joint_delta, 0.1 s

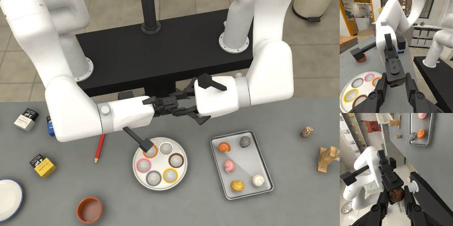R joints 6 4 5 129 82 78 -34, 453 -26 158, -13 96 -23, -11 -24 -96, 30. L joints 52 6 -40 128 86 81 -129, 454 10 159, -14 -96 -23, -99 13 6, 38. Camera 807 -66 803, -46 6 -89, 20 98 -3

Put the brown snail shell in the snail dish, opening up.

R500500500500500500500514 L500500500500500500500494
